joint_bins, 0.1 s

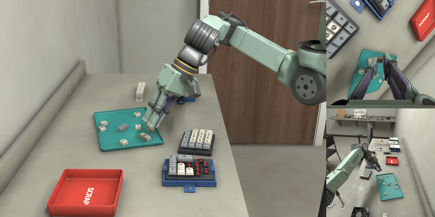R joints 45 104 -70 129 -94 83 -49, 657 179 78, 47 19 -86, 57 68 46, 14. Torso joints 573. Base. Camera 467 1071 498, 17 -91 -39, -98 -18 -1

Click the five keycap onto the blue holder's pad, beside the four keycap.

117 130 129 127 135 129 159 21 128 128 128 128
